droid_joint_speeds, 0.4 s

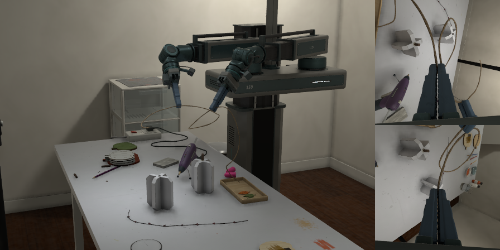R joints 77 4 4 44 -76 15, 310 -589 1049, 72 -8 -69, 68 -11 72, 1. L joints -61 91 82 5 -46 -100, 395 -483 1043, 28 -63 -72, 26 -68 69, 2. Torso joints 726. Camera 2071 -1219 1446, -91 34 -25, 35 93 -1

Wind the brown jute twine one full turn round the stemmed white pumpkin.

[0.00, 0.000, 0.000, 0.00, 0.00, 0.00, 1.00, 0.00, 0.000, 0.000, 0.00, 0.00, 0.00, 1.00, -0.073]
